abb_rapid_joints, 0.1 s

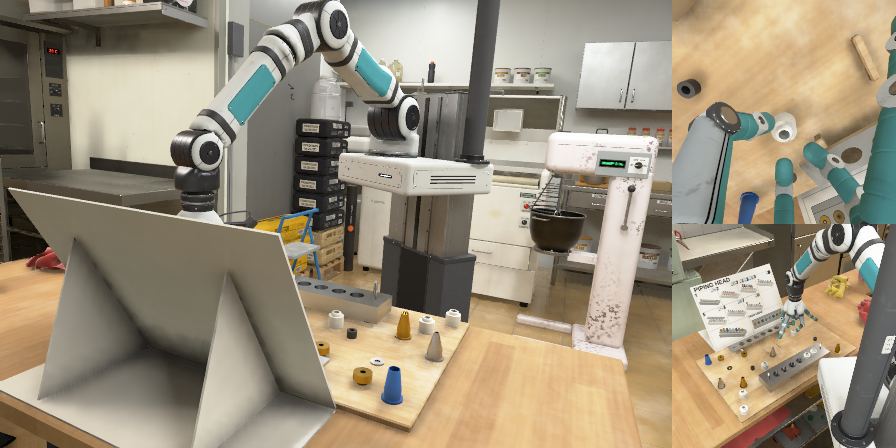R joints -21 55 81 0 44 -13, 636 229 62, -1 0 -100, 82 57 -1, 38, tips 0 -27 146, 112 -36 130, 16 22 146, -16 22 146, -111 -36 131. Torso joints 821. Base. Camera 830 1071 361, -48 -85 -19, -87 48 6
MoveAbsJ [-21.5,54.8,81.3,0.3,44.3,-13.3], vmax, fine, tool0;
g_MoveTo 38.4;
Set_thumb [0.0,-27.1,146.2];
Set_index [111.8,-36.0,130.0];
Set_middle [16.1,22.2,146.4];
Set_ring [-15.8,22.0,146.4];
Set_little [-110.9,-35.8,131.0];
Set_torso [821.1];
Set_base [0.0,0.0,0.0];

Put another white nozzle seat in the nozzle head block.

MoveAbsJ [-21.4,55.1,81.2,0.2,43.7,-13.3], vmax, fine, tool0;
g_MoveTo 38.6;
Set_thumb [0.0,-26.9,146.2];
Set_index [111.8,-35.9,129.9];
Set_middle [16.1,21.6,146.4];
Set_ring [-16.2,21.6,146.5];
Set_little [-113.3,-36.6,128.7];
Set_base [-0.2,0.0,0.0];
